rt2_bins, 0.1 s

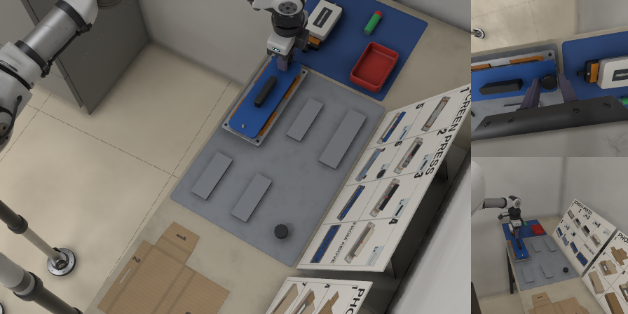R 875 -97 52, 0 0 -100, 89 45 0, 36. Base. Camera 346 -746 1278, 21 38 -90, 81 -59 -6

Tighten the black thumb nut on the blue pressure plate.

0 128 128 128 128 128 121 209 128 128 128
